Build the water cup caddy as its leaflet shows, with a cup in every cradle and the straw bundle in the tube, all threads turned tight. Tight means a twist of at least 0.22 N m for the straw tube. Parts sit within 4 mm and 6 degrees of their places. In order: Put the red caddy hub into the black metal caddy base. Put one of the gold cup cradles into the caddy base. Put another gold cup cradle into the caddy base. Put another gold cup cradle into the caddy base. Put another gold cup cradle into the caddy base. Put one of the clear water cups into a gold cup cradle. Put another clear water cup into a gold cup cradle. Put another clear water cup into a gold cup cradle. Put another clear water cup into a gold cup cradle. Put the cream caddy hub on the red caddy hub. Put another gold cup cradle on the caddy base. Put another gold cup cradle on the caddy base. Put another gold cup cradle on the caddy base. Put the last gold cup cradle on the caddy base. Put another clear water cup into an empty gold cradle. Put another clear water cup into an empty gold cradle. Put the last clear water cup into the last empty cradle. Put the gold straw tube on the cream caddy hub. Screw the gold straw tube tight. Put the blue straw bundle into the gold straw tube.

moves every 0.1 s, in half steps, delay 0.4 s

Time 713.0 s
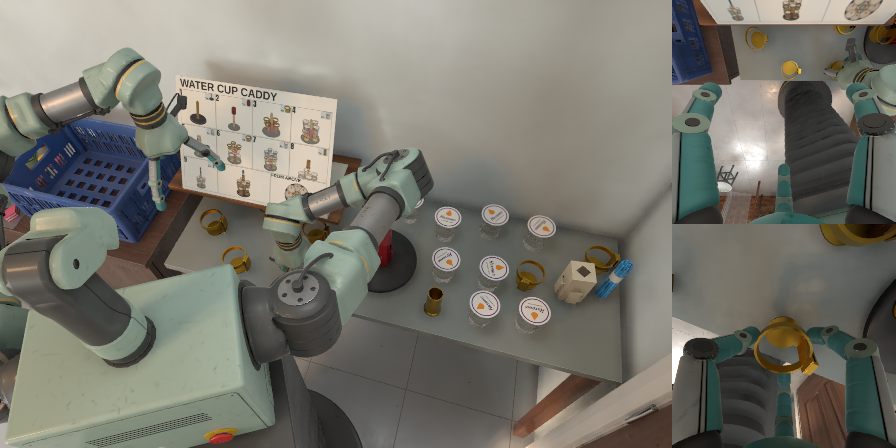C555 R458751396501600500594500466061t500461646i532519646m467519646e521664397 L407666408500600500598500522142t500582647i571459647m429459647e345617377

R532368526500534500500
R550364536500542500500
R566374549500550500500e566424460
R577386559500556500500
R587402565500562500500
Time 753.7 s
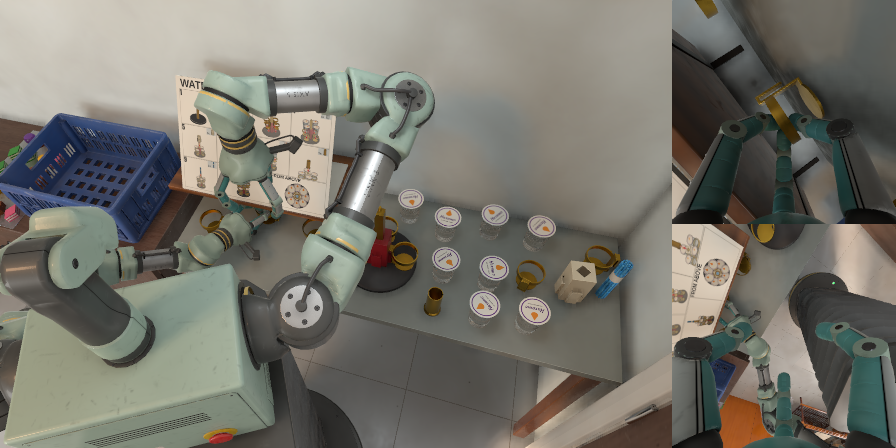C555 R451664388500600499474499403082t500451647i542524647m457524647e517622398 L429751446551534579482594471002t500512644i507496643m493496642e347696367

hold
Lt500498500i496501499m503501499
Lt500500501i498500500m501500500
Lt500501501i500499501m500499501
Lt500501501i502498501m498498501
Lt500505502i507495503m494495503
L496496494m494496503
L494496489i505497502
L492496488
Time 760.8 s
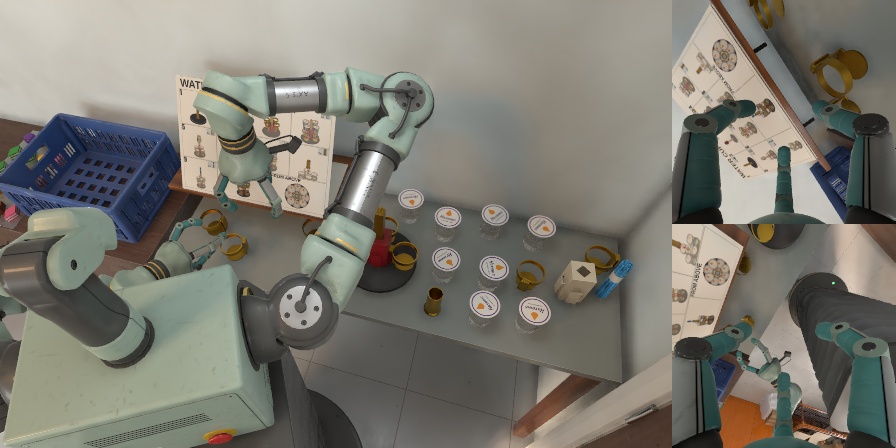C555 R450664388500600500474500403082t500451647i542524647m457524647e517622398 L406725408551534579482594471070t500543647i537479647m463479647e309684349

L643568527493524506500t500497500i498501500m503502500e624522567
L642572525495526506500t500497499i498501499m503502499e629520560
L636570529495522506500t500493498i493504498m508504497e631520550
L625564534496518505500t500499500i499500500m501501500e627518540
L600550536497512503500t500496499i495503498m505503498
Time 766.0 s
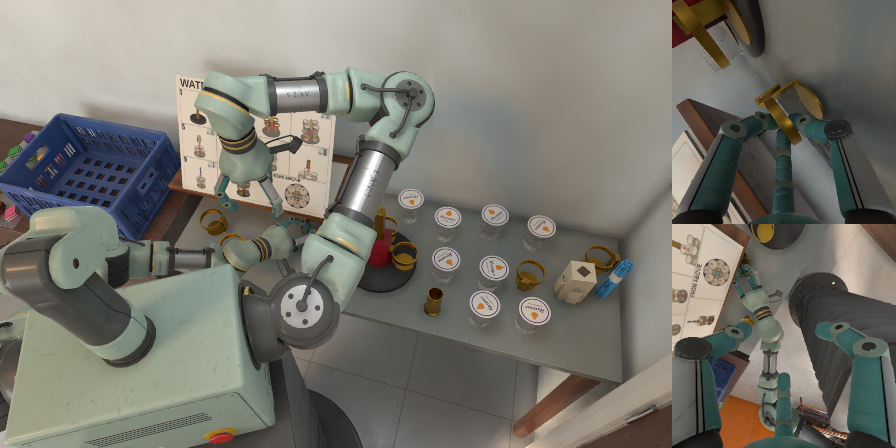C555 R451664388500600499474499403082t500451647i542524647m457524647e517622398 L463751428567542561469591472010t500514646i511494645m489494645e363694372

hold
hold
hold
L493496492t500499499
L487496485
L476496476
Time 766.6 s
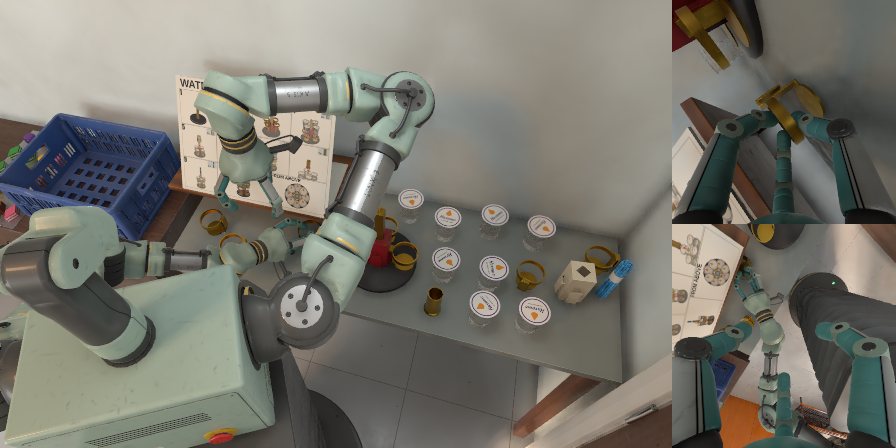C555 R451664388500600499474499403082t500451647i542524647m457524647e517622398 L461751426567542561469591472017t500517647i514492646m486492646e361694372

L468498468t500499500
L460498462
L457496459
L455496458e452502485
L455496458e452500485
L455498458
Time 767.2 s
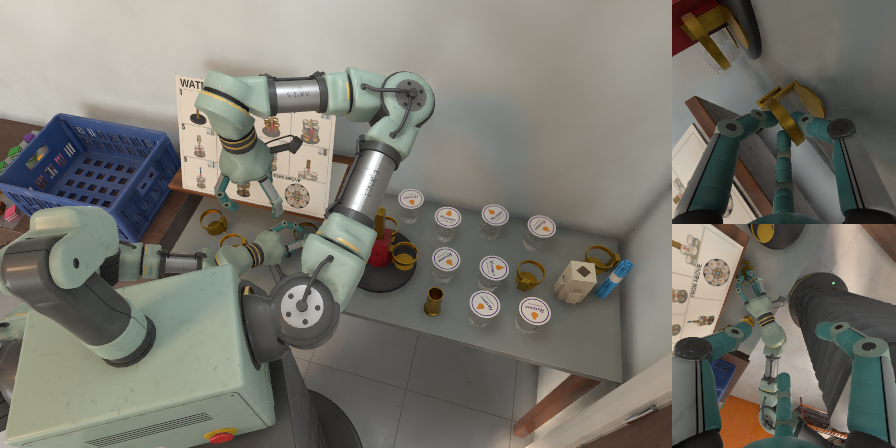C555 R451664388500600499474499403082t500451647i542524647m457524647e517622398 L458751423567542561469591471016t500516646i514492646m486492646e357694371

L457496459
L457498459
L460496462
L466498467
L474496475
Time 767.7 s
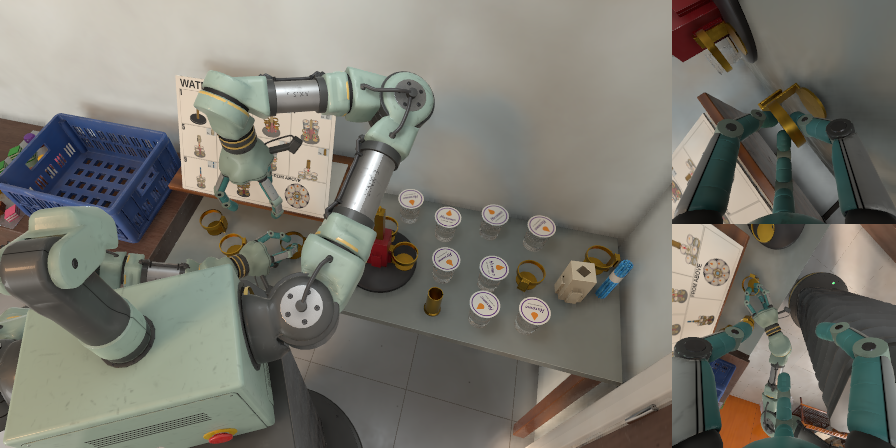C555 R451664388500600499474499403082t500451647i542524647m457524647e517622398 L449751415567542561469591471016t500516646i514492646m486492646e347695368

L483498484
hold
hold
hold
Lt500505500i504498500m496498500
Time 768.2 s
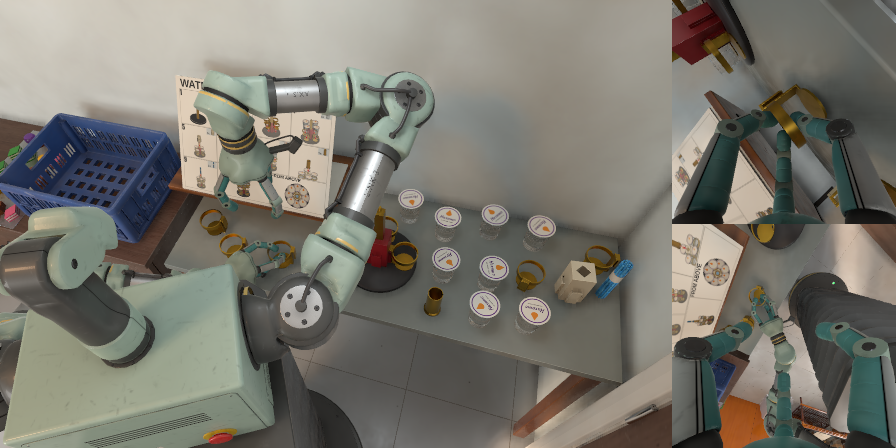C555 R451664388500600499474499403082t500451647i542524647m457524647e517622398 L442751409567542561469591471016t500516647i514492646m486492646e339696363

Lt500513500i509495500m491495500
L499496497
Lt500506500
hold
Lt500499500
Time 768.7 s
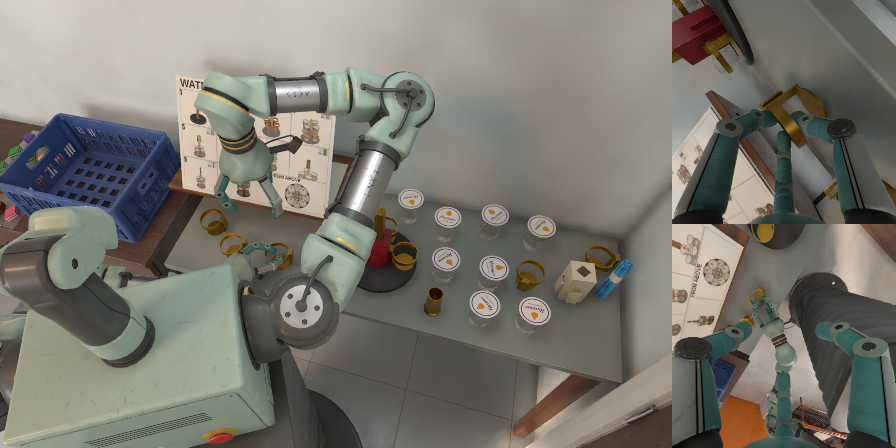C555 R451664388500600499474499403082t500451647i542524647m457524647e517622398 L441751408567542561469591472020t500519647i516491646m485491646e338697362

L497498497
L488498488e490496498
L476496476t500504500i504497500m496497500e477494492
L464484464t500513500i511493500m488493500
L456468456t500517500i515491500m484491500
L463436466
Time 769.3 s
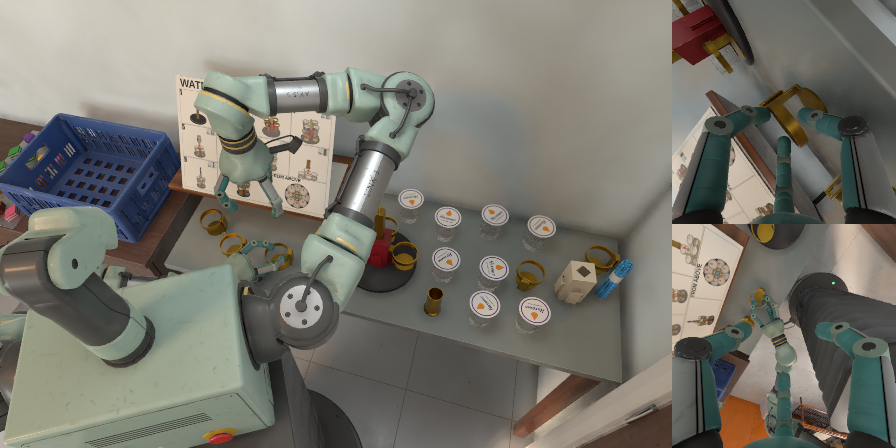C555 R451664388500600499474499403082t500451647i542524647m457524647e517622398 L441751408567542561469591472037t500527647i523487646m477487646e338697362

L476408476m493496500e462442516
L490390489e474428532
L498388495e484424536
L500406496e489436530
L499426497
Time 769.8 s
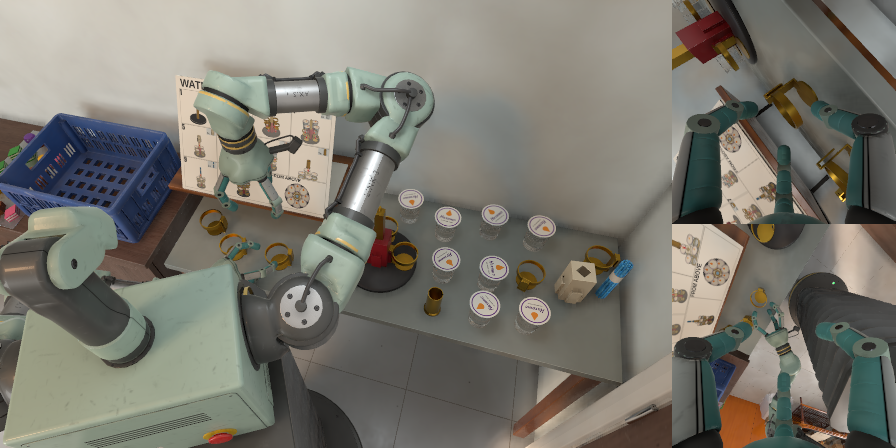C555 R451664388500600499474499403082t500451647i542524647m457524647e517622398 L434747402567542561469591471068t500543647i536479646m464479646e331694360

L499454497
hold
hold
hold
hold
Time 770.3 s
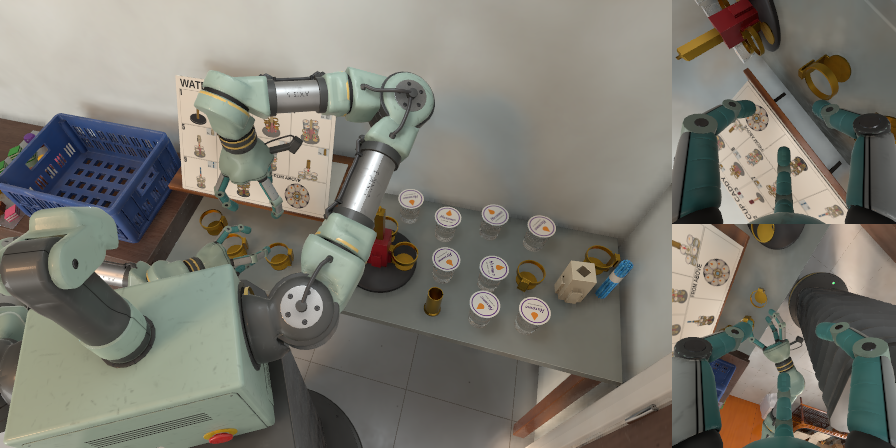C555 R451664388500600499474499403082t500451647i542524647m457524647e517622398 L433726401567542561469591471073t500545647i538478646m461478647e327681366

hold
L501496498
L501492498503502499500
L504486500503506497500
L505480502506508496500
L507472503509512495500
L509466504511516494500
L511458505514520493500
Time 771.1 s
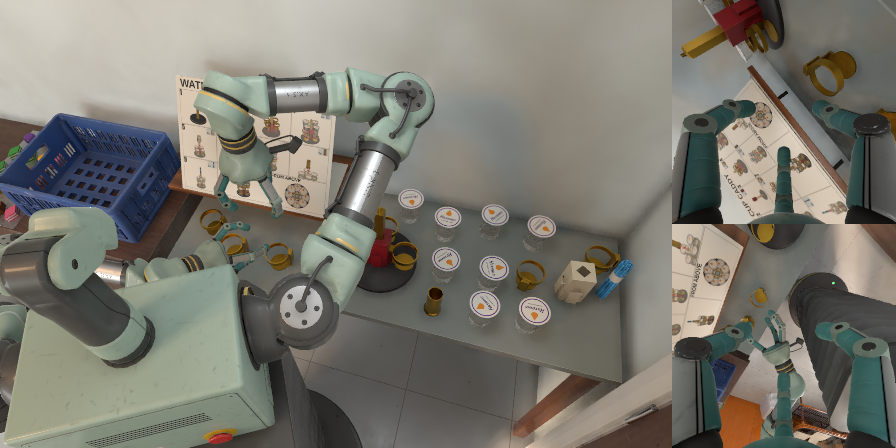C555 R451664388500600499474500403082t500451647i542524647m457524647e517622398 L433724401567542561469591472073t500545647i538478646m461478647e327679367

L512454503517524492500
L511450500519528493500
L508446497520532494500
L506444492521536496500
L504446486524538500500
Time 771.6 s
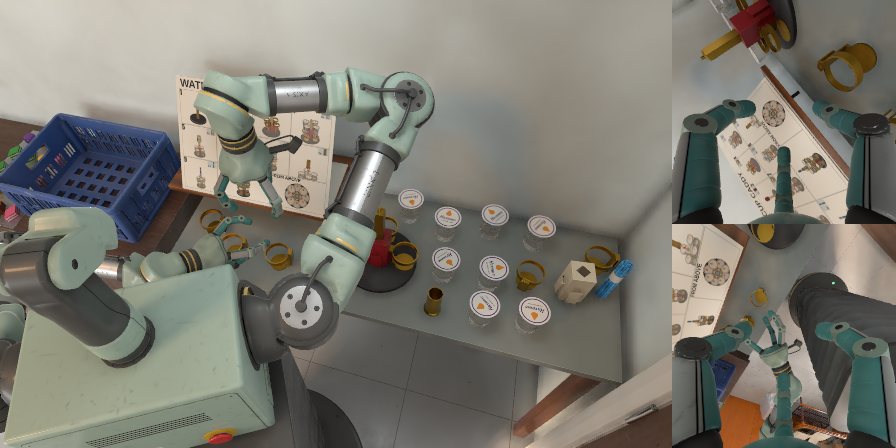C555 R451664388500600499474500403082t500451647i542524647m457524647e517622398 L435719402574536557470593480073t500545647i538478646m461478647e325677367

L498450484527542503500e477460496
L492456479529544509500
L483464475529548513500
L473474472529548519500
L464482473528548526500
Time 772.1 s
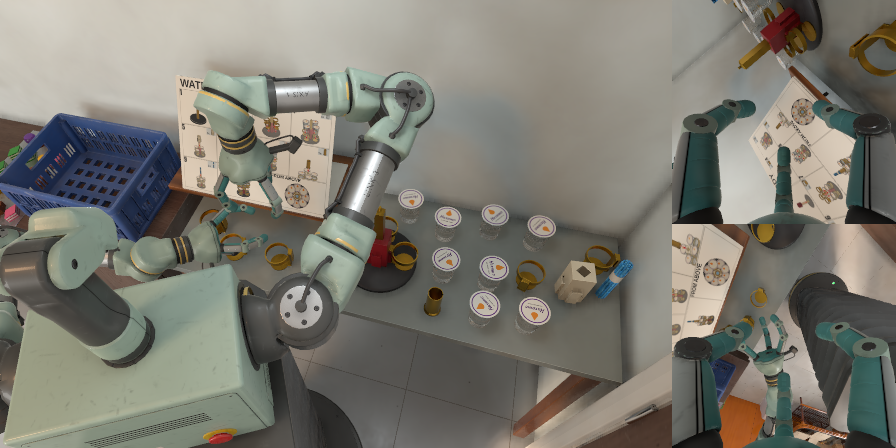C555 R451664388500600499474499403082t500451647i542524647m457524647e517622398 L437709401586526543471596500073t500545647i538478646m461478647e321671366

L452492474527548532500e473458488
L440502477527546537500e473458486
L427512482525544542500e473468481
L413516489522540547500e473462481
L401520497520536553500e477462483
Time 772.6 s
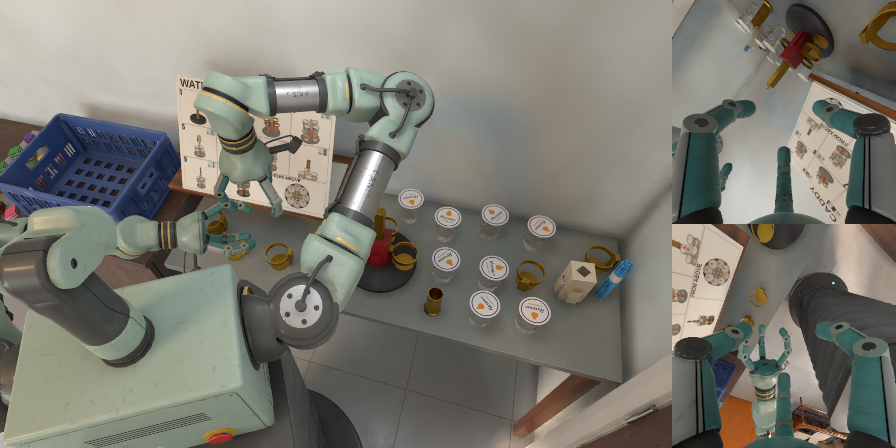C555 R451664388500600499474500403082t500451647i542524647m457524647e517622398 L434702396594529519467590529073t500545647i538478646m461478647e315662365

L388522504518532557500e479460484
L379520511515526559500e478462481
L369514518512520560500e479464479
L365508522510514560500e480462482
Re499504502 L360502523509510559500e482464481
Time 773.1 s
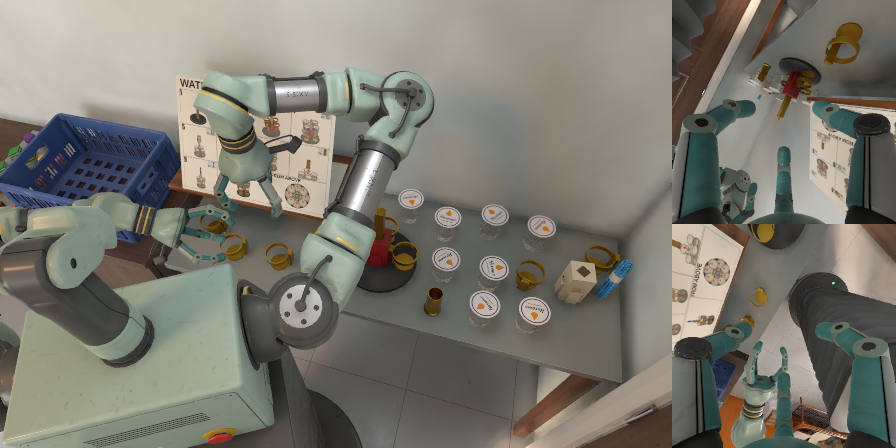C555 R450664388500600500474500403082t500451647i542524647m457524647e517622398 L419705393585553499456571555073t500545647i538478646m461478647e310653361

L362494523507504558500e484464482
L363486522503498556500e486466483
L370478520502494554500e486472483
L376472517502492549500e488472483
L387468513500490544500e491478487
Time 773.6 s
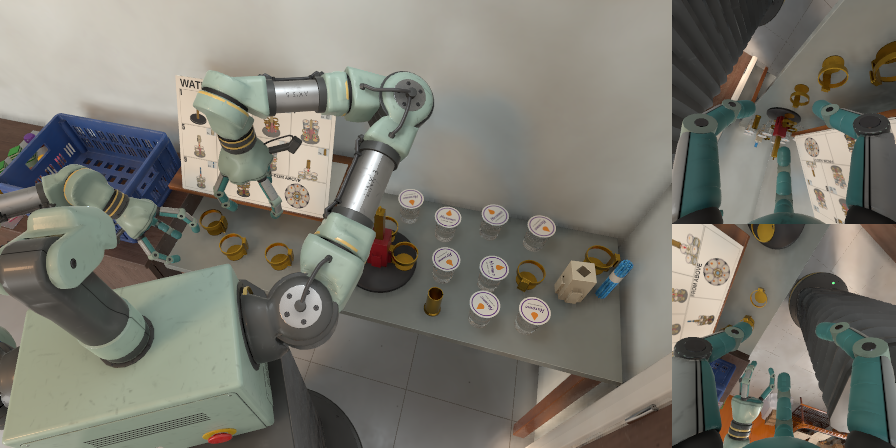C555 R450664388500600500474500403082t500451647i542524647m457524647e517622398 L392709397556582496441544568073t500545647i538478646m461478647e305645357

L397468509500488539500e492476488
L410466505500486535500e492478488
L422468502500486529500e495484491
L436470500498486523500e495484491
L448474498498488519500e496492494
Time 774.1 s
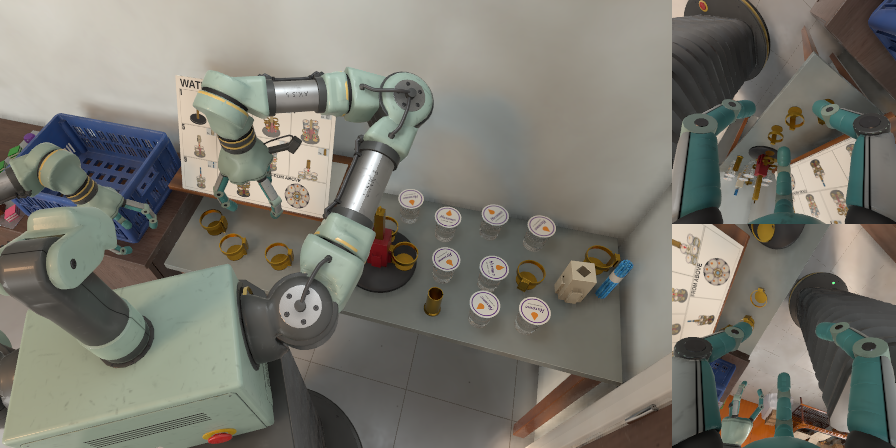C555 R450664388500600500474500403082t500451647i542524647m457524647e517622398 L367707401527596499428521567073t500545647i538478646m461478647e301640352

L461480498500492515500
L472484498500494511500
hold
hold
hold
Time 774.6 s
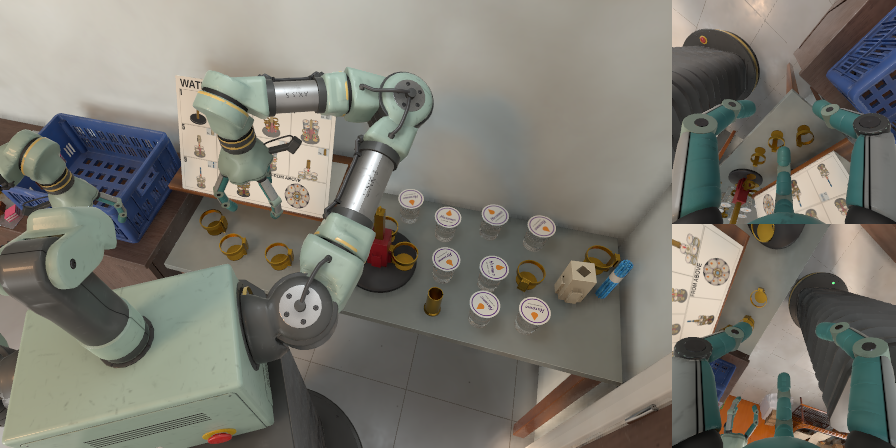C555 R450664388500600499474500403082t500451647i542524647m457524647e517622398 L348700403505600500419504559073t500545647i538478646m461478647e299636349

hold
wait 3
L503498497
hold
hold
hold
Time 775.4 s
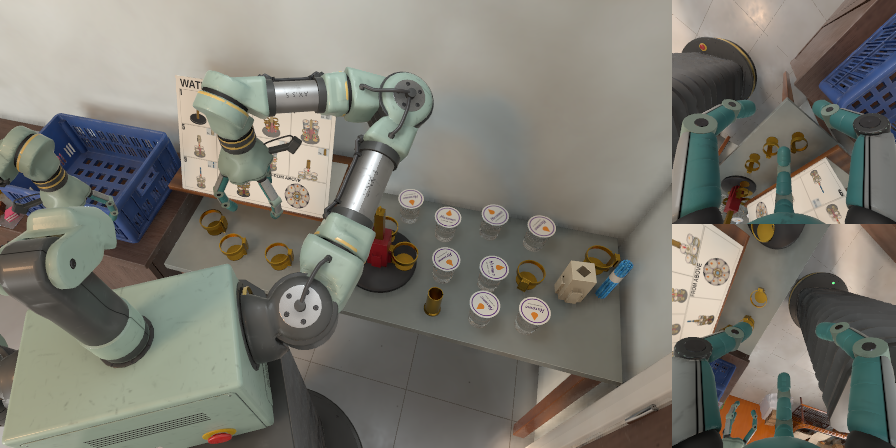C555 R450664388500600499474500403082t500451647i542524647m457524647e517622398 L344699403500600500418500557073t500545647i538478646m461478647e299635349

R485506509t500504500i497498500m504498500
R466518522503502499500t500512500i490494500m510494500
R436536544505504498500t500512500i490494500m510494500
R411554561507506499500t500512500i490494500m511494500
R395570573510508498500t500513500i489494500m511494500
R385580580512510499500t500513500i489494500m511494500
R382586581514512498500t500512500i489493500m511493500
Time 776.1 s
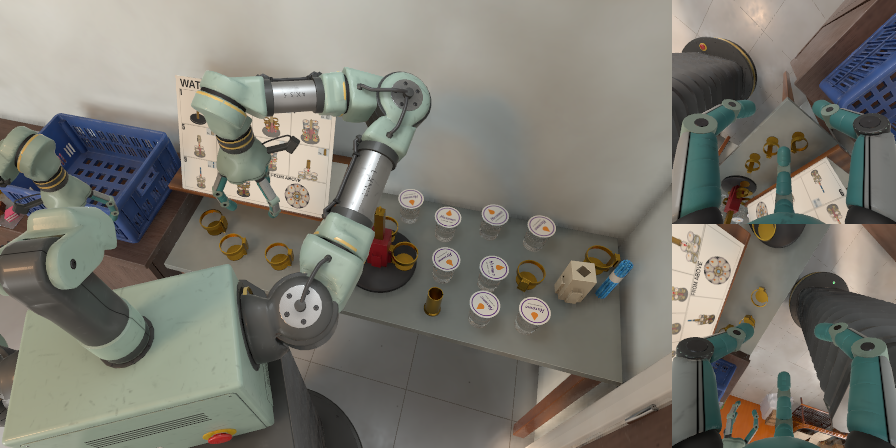C555 R449664389500600500474500403078t500453647i541524647m459524647e515623399 L345699403500600500418500557073t500545647i538478646m461478647e299635349

R382590581514512498500t500506500i495497500m505497500
R386596578515512496500t500504499i495497499m505497499
R388600579514512498500t500508497i491495496m509495496
R390604578514510498500t500501500i497498500m503498500
R394610575512510497500t500506498i493496497m507496497
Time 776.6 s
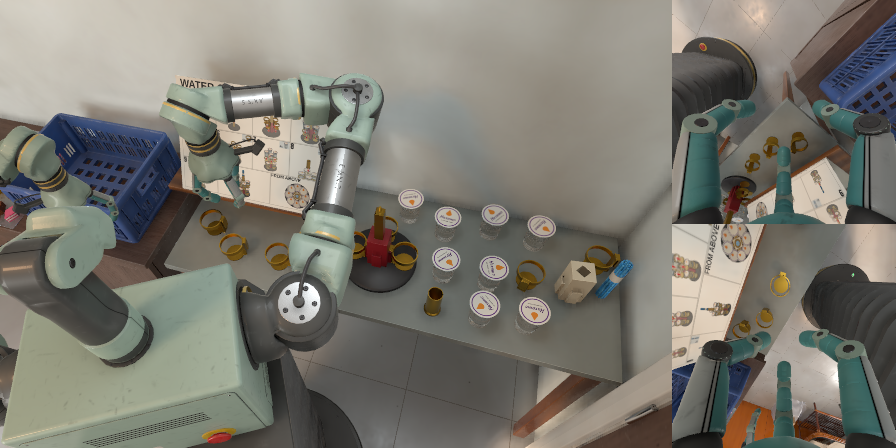C555 R431677403502600504469505405039t500474647i524514647m476514647e496629407 L344699403500600500418500557073t500545647i538478646m461478647e299635349

R403618570512510497500t500497501i502501501m498501501
R412628563512508497500i502501501m498501501
R426640552512508499500
R440650541510506498500
R458652529509506500500
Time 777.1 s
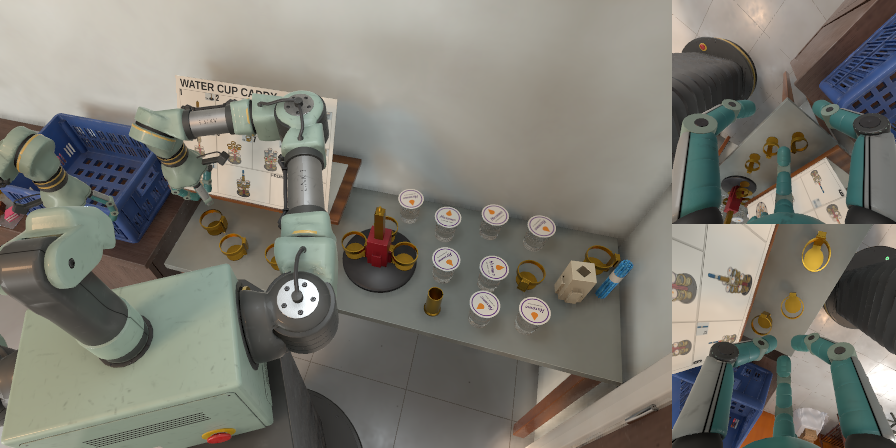C555 R406699421507599513461514409019t500482646i515509645m485509646e472639410 L344699403500600500418500557073t500545647i538478646m461478647e299635349

R474644519
R486620511
R494592504
R500554500
R501526498502500501500
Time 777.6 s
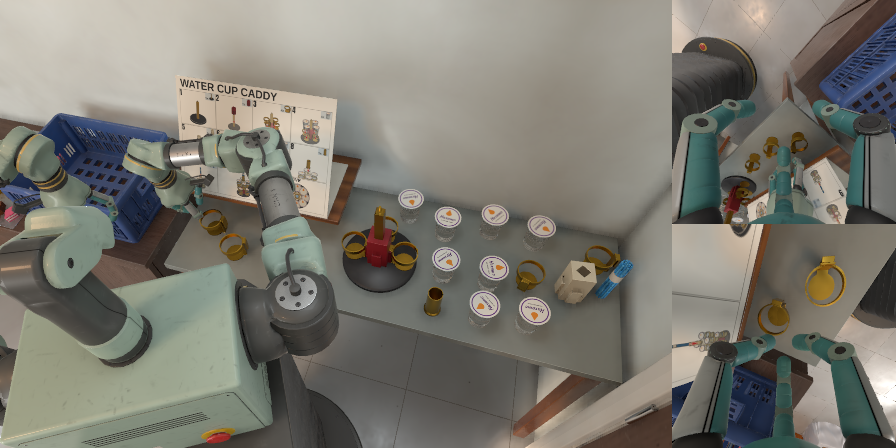C555 R390728432510598518457521412023t500480646i517510646m483510646e453658406 L344699403500600500418500557073t500545647i538478646m461478647e299635349

hold
hold
hold
hold
hold
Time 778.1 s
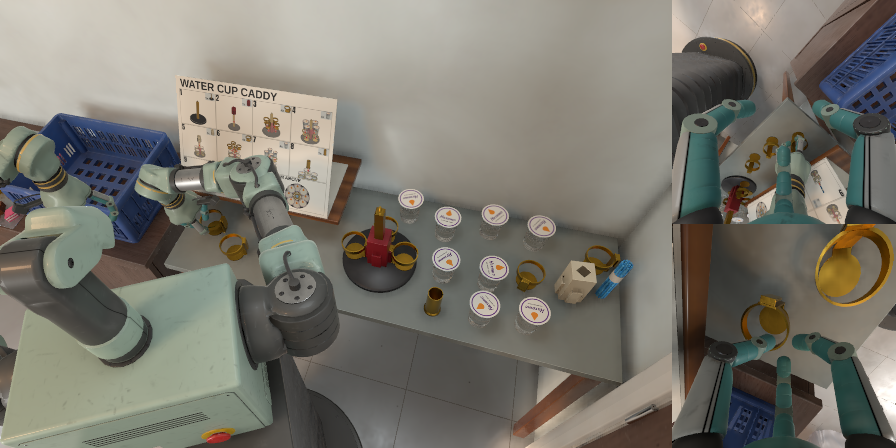C555 R388745434510598520456522413023t500480646i517510646m483510646e448670402 L344699403500600500418500557073t500545647i538478646m461478647e299635349

R505496498
R507496499
hold
hold
R503496499
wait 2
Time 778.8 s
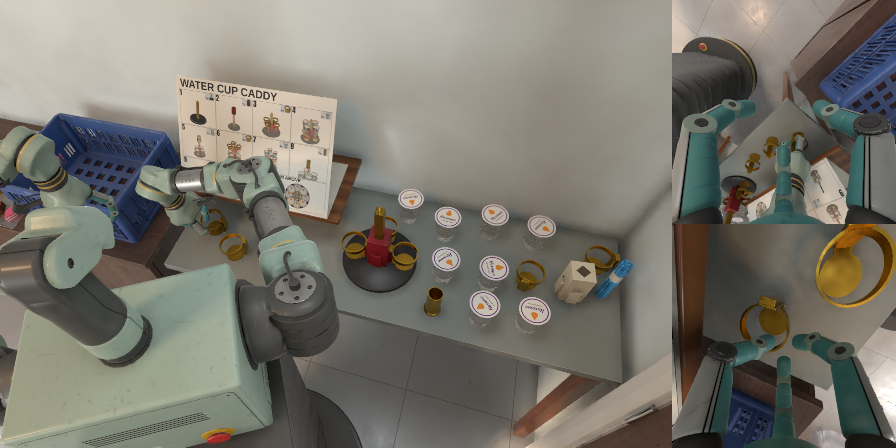C555 R389746434510597520456523413023t500480646i517510646m483510646e448670402 L344699403500600500418500557073t500545647i538478646m461478647e299635349

R502506496
R502516496t500504500i497498500m503498500
R502526496i496498500m504498500
R503526497t500504500i496498500m504498500
R503520497t500504500i496498500m504498500
Rt500504500i496498500m504498500
Rt500504500i496497500m504498500
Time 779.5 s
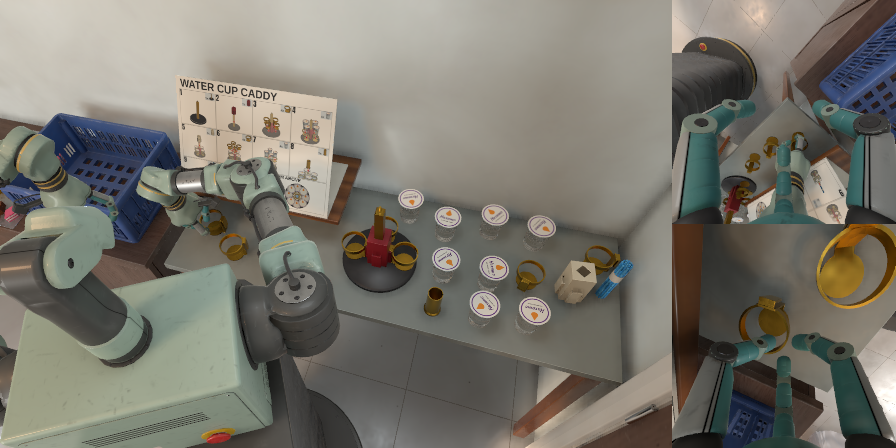C555 R389748434510597520456523413020t500482646i516509646m484509647e448670402 L344699403500600500418500557073t500545647i538478646m461478647e299635349

Rt500504500i496497500m504497500
Rt500504500i496497500m504497500
Rt500504500i497499500m505497500
Rt500503498i496498497m504498497
Rt500508495i490494493m510494493
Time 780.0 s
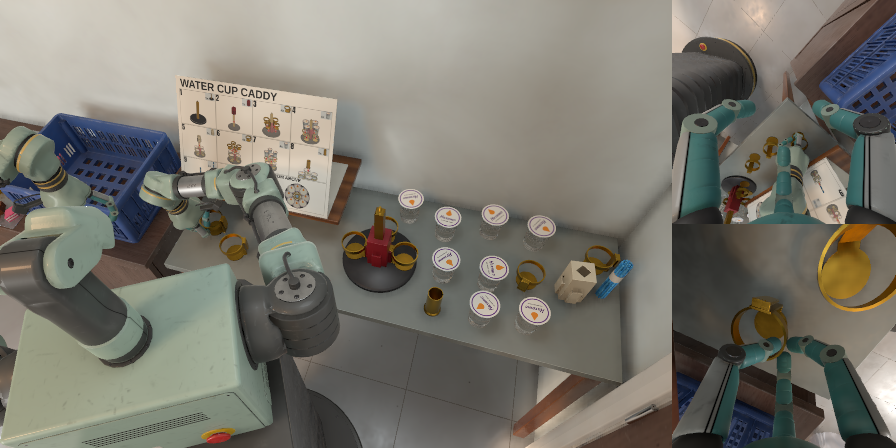C555 R389751434510597520456523413008t500488646i510506647m490506647e447673400 L344699403500600500418500557073t500545647i538478646m461478647e299635349

Rt500513492i485490489m516490488
Rt500513492
R504486495500498500500t500513493
R506470492500492500500
R515446481500478500500
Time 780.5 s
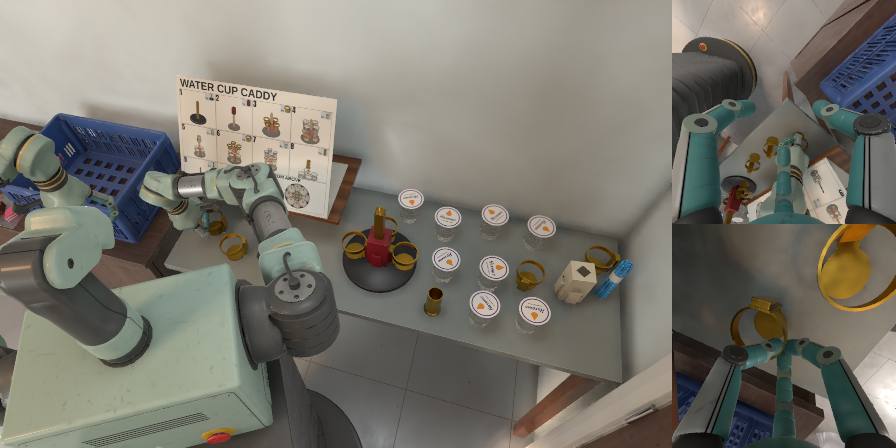C555 R389751434510597520456523413002t500490646i506504646m493505646e447673400 L344699403500600500418500557073t500545647i538478646m461478647e299635349

R532426464502462501500i488491492m515490490
R551416446500448500500
R567414438500440500500
R582418436500436500500
R594424437500432500500
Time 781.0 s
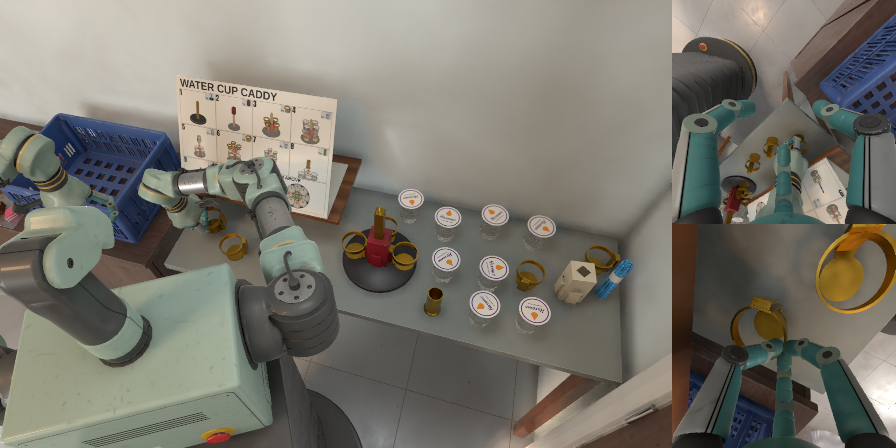C555 R389746433509597521462522410000t500491646i505504645m493504646e449671402 L344699403500600500418500557073t500545647i538478646m461478647e299635349

R606432440498430499500
R617438445498426499500
R626446449498426499500t500514492i489490491m514490489
R633454453500426500500
R638462452500430500500
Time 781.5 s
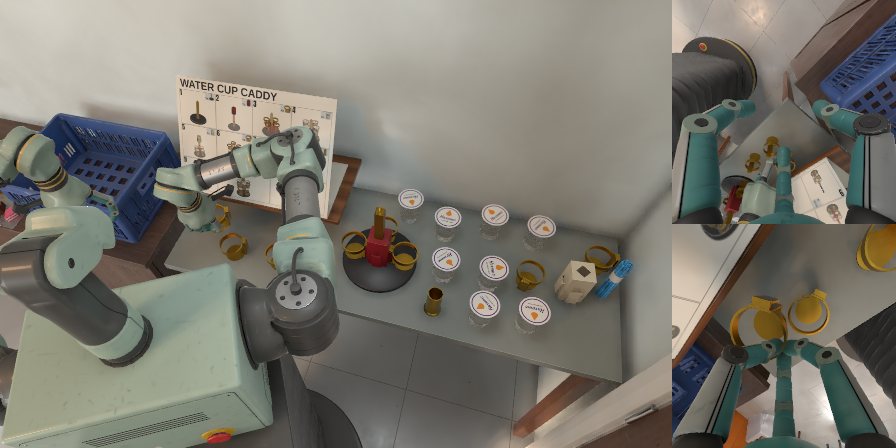C555 R401732422500597523498523403000t500491646i505504645m494504646e470658409 L344699403500600500418500557073t500545647i538478646m461478647e299635349

R641468454500432500500
R646474454498436499500
R649480453498442499500i490491492m514490490
R652488450500448500500
R654496446500454500500
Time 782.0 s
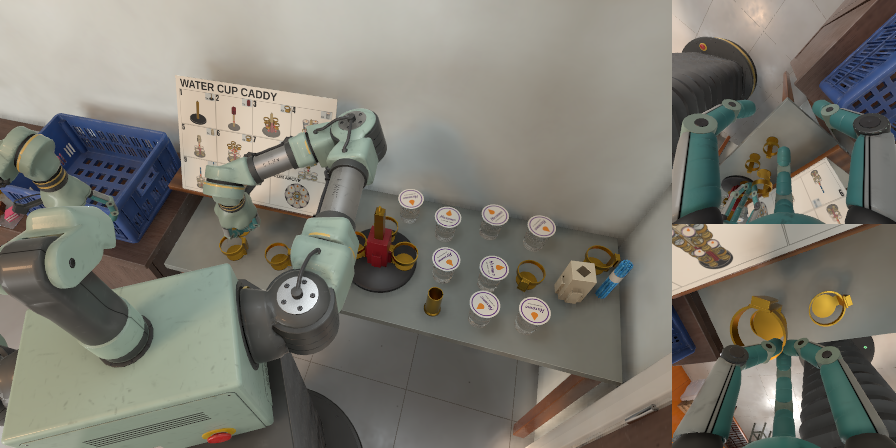C555 R429721411488597520549523416000t500491646i505503645m494503645e500648408 L344699403500600500418500557073t500545647i538478646m461478647e299635349

R655502443500464500500
R657510439500476500500
R657518435i490490493m513489490
R657524435
R653532437
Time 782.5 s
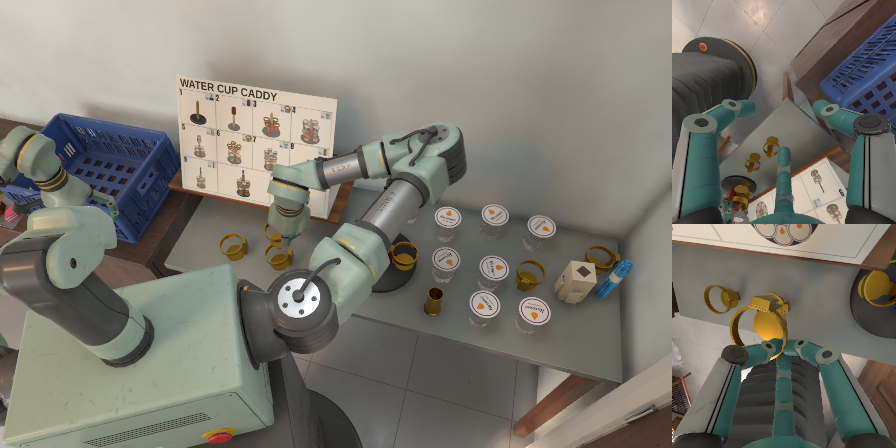C555 R459718401482597514577523441000t500491646i505503645m494503645e534644391 L345699403500600500418500557073t500545647i538478646m461478647e299635349

R649538442
R637544454 L499498497
R618546472e530512375
R591546493
R562540513501500498500
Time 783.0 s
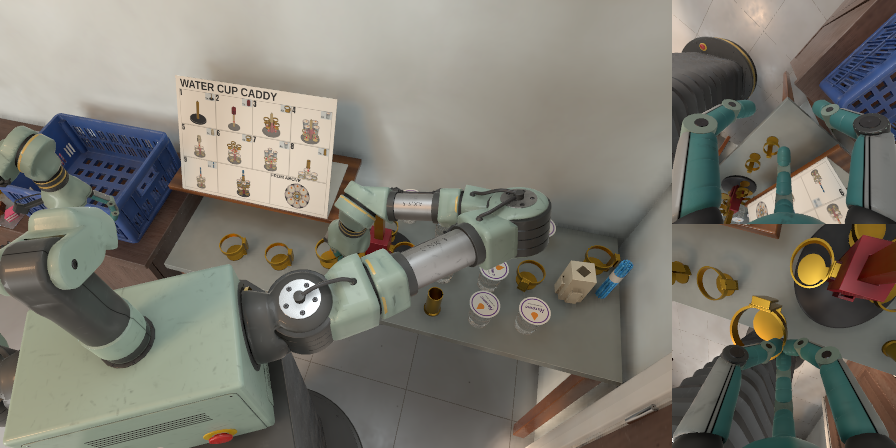C555 R490723389480597512582524447000t500491646i505503645m494503645e562647356 L345699403500600500418500557073t500545647i538478646m461478647e299635349

R536530518
hold
Ri491490493
R500498500
hold
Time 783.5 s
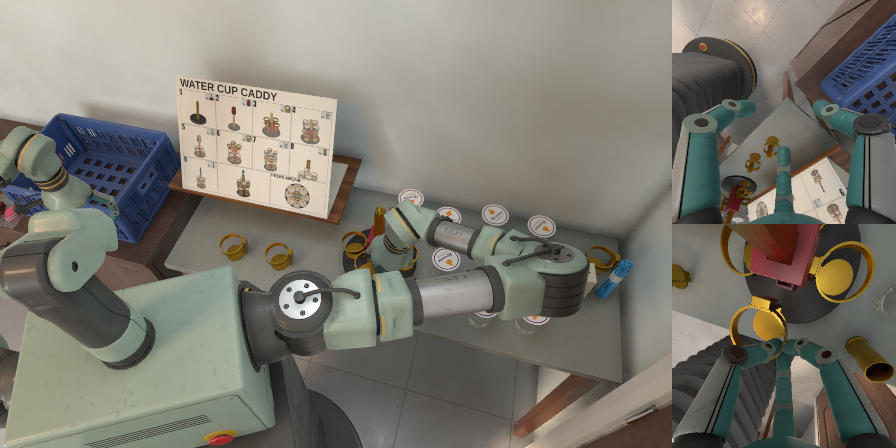C555 R511733386480597512582523447000t500491646i505503645m494503645e569649332 L345699403500600500418500557073t500545647i538478646m461478647e299635349

hold
hold
hold
Rt499515491i492490493m512489490
R495496498
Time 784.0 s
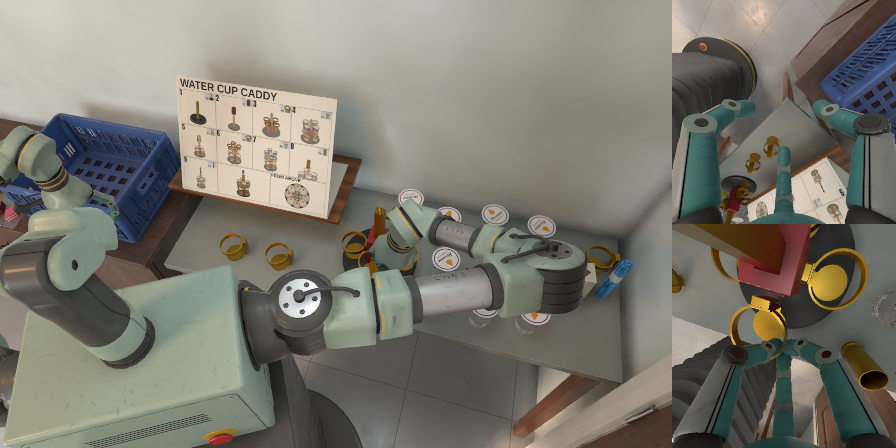C555 R512734387481597512582523447000t500491646i505503645m494503645e568649333 L345699403500600500418500557073t500545647i538478646m461478647e299635349

hold
hold
R499498497
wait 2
R501500503503500497500t499515491i493490494m512489491
R503504508507500494500
R505510509509500495500
R506512507509500495500
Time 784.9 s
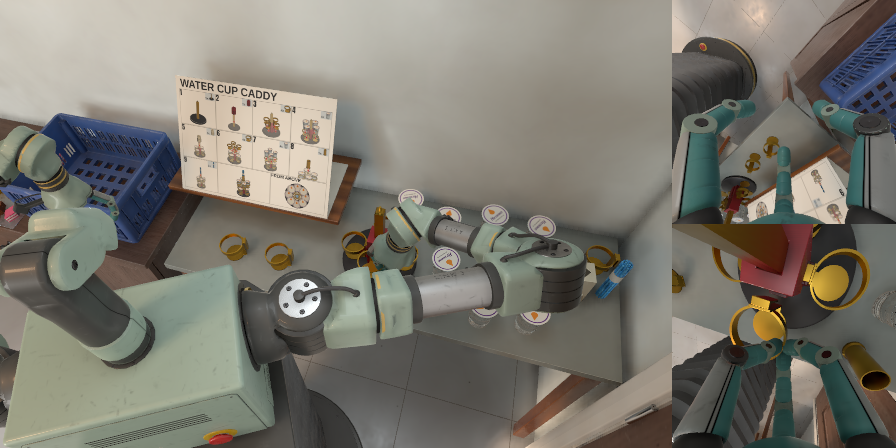C555 R512734387481597512582523447000t500490646i506503645m493503645e568649333 L345699403500600500418500557073t500545647i538478646m461478647e299635349

R503510503
hold
hold
hold
Rt499516490i494490495m511488491
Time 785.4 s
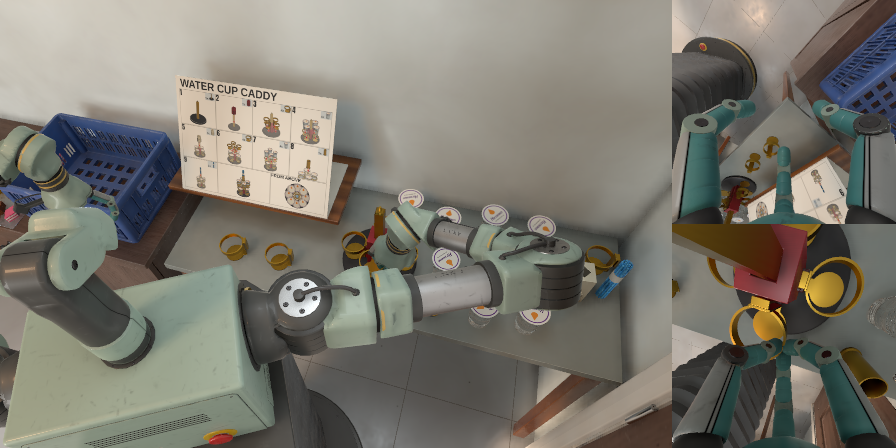C555 R513736389484597516582523448000t500490646i506503645m493503645e568649334 L345699403500600500418500557073t500545647i538478646m461478647e299635349

hold
R499498497
R499504497
R499508497
R499510497
R499512497
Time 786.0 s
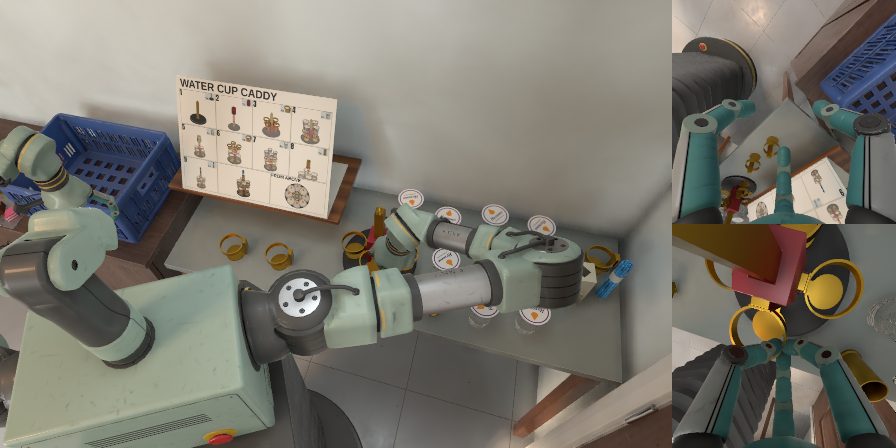C555 R513737389484597517582523448000t500490646i506503645m493503645e568649335 L345699403500600500418500557073t500545647i538478646m461478647e299635349

R499512497
R501512498
R501512498500500500500
R499512497
R499512497
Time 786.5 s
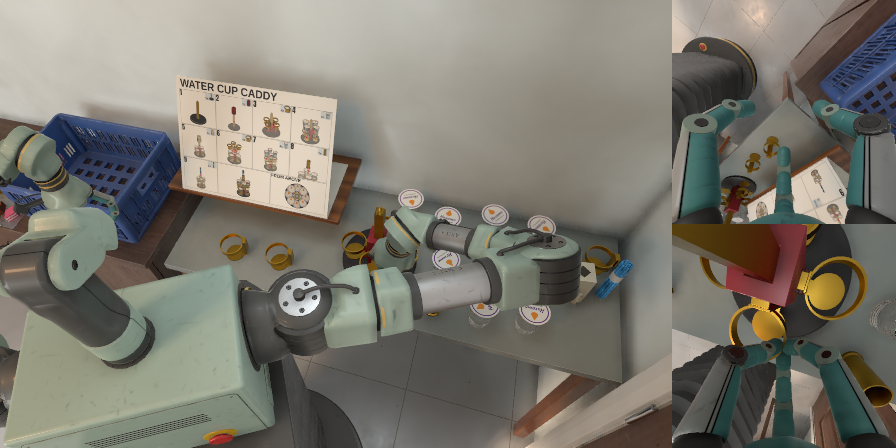C555 R513739389484597517582523448000t500490646i506503645m493503645e568649336 L345699403500600500418500557073t500545647i538478646m461478647e299635349

R498512499
R499512497
R499512497
R499512497
R499512497
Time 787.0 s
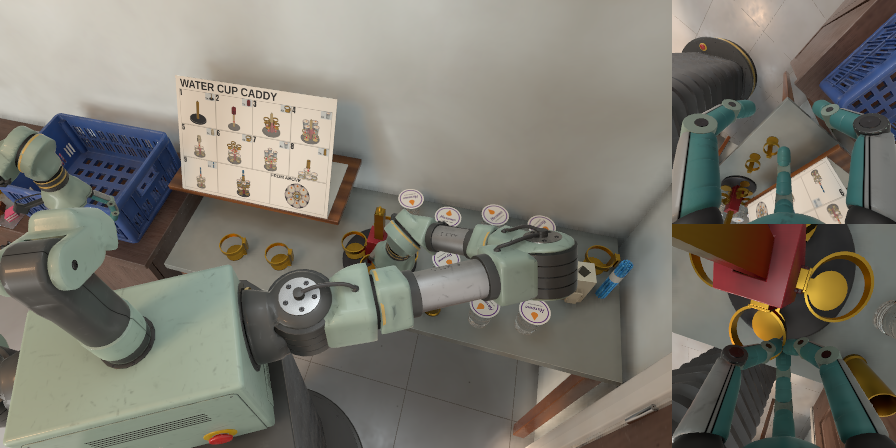C555 R513742389484597517582522448000t500490646i506503645m493503645e567650338 L345699403500600500418500557073t500545647i538478646m461478647e299635349

R499512497
R498510499
R499506497
R499502497
hold
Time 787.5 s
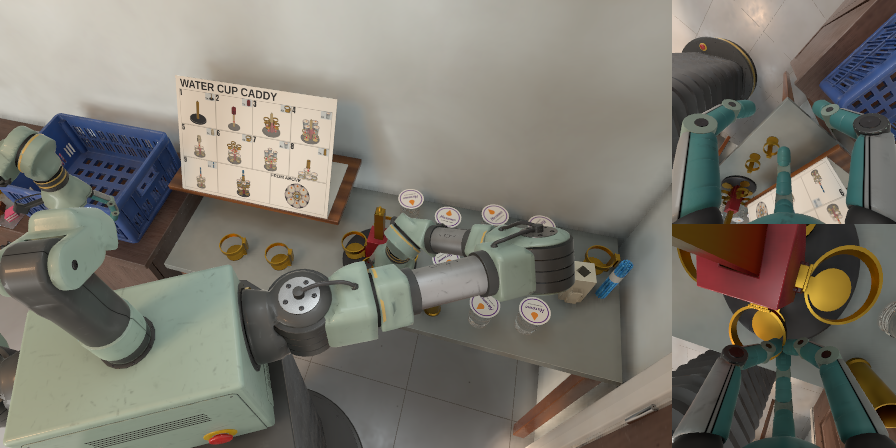C555 R513745389484597517582522448000t500490646i506503645m493503645e567650340 L345699403500600500418500557073t500545647i538478646m461478647e299635349

hold
Rt499513493i495494497m508492494
Rt500504498i499497499m503497498
Rt500499500i501500500m499500500
Rt500498500i502501500m498501500
Rt500497500i503501500m497501500
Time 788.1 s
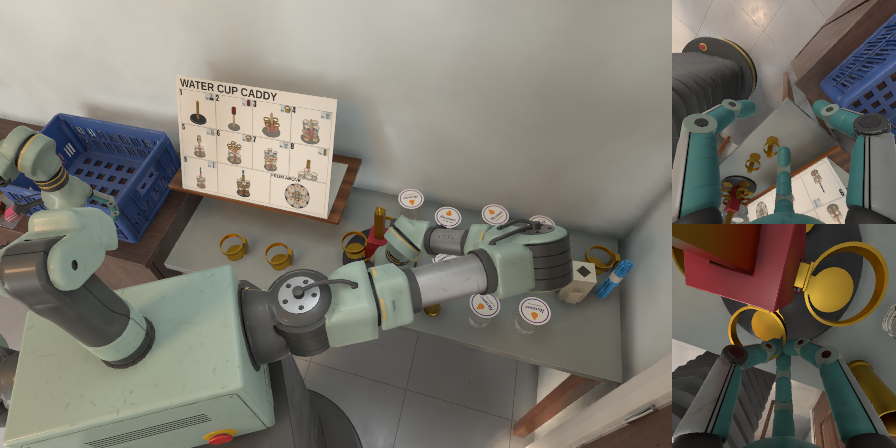C555 R513747389484597517582522448000t500490646i506503645m493503645e567650341 L345699403500600500418500557073t500545647i538478646m461478647e299635349

Rt500497500i504502500m497502500
Rt500493500i509505500m493504500
Rt500495500i508505501
Rm495503501
Rm497502501
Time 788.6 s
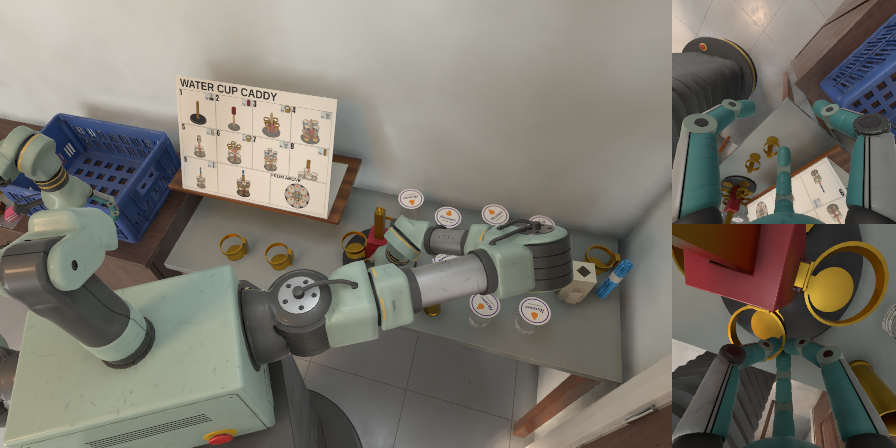C555 R513747389484597517582523448004t500488646i507504646m492504646e567650341 L345699403500600500418500557073t500545647i538478646m461478647e299635349

R499494497
R499478497
R503460497t500495500i504502500m496503500
R517446492498500499500t500487500i511507500m489507500
R538440484497500497500t500480500i518510500m483511500e514486440
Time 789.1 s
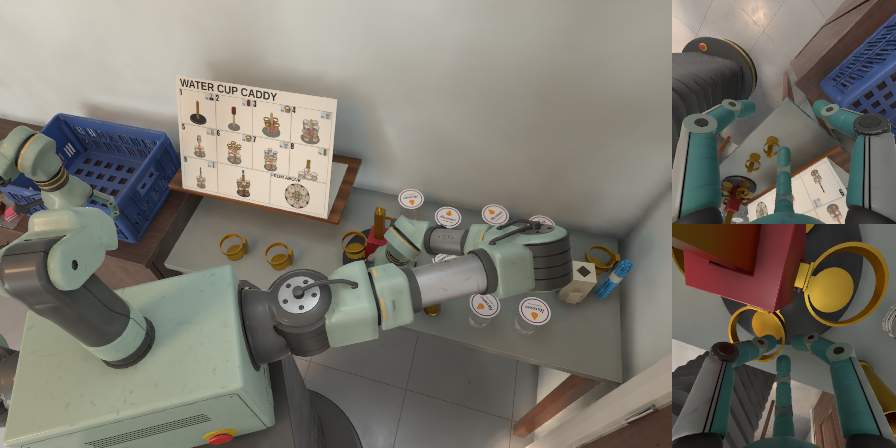C555 R513747389484597517582523448021t500481646i516509646m484508646e567650341 L345699403500600500418500557073t500545647i538478646m461478647e299635349

R571440469494496493500t500476500i522513500m478513500e516480415
R604444455491494491500t500482500i517510500m483510500
R628452444488492488500
R640460438486490487500
R645472436487490485500
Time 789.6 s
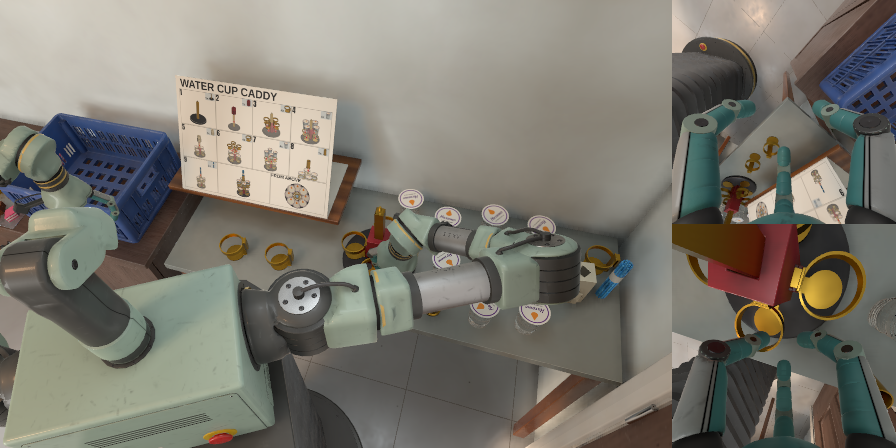C555 R515740388485597516582522448044t500469647i525515647m475515647e568649335 L345699403500600500418500557073t500545647i538478646m461478647e299635349

R648484435485490484500e496470432
R644496438487490485500e494478445
R634506442489490486500
R610512451492492490500
R581512462
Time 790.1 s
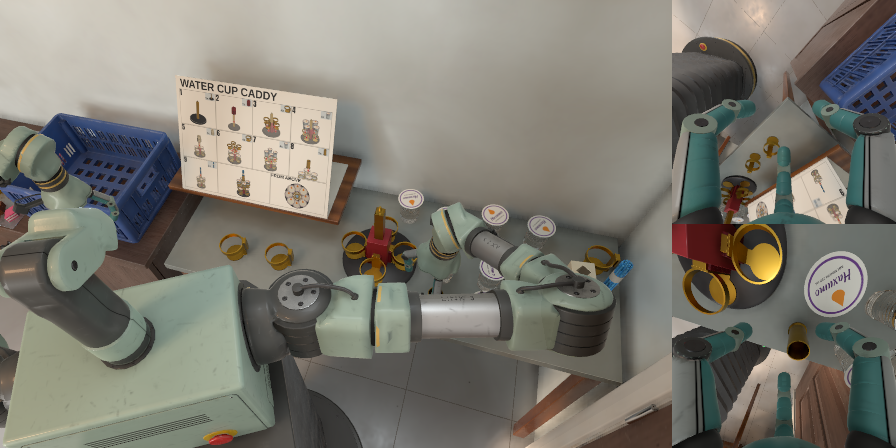C555 R540732378491599508586512451081t500452647i542524647m458524647e569643314 L345699403500600500418500557073t500545647i538478646m461478647e299635349

R547508478498498495500
hold
R507500494499500497500
hold
hold
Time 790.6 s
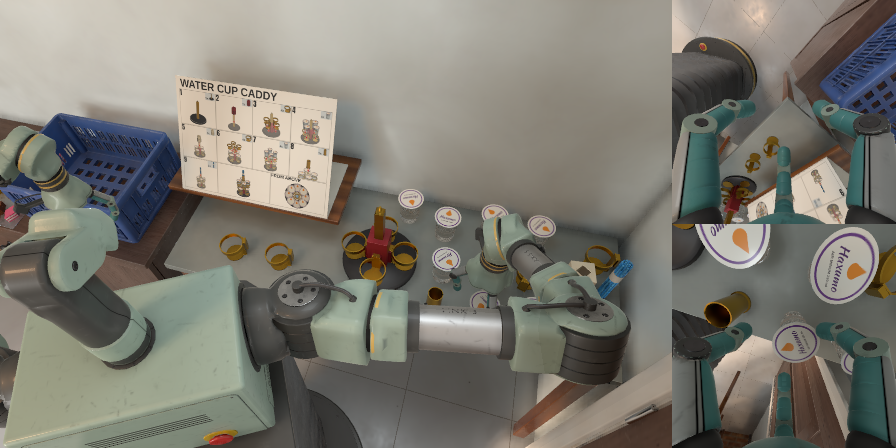C555 R565733367499600500590502456081t500451647i542524647m458525647e568639305 L345699403500600500418500557073t500545647i538478646m461478647e299635349

hold
R499512497
R499528497500498500500t500504500i496498500m504498500
R499540497t500512500i490494500m510494500
R499542497t500512500i490494500m510494500
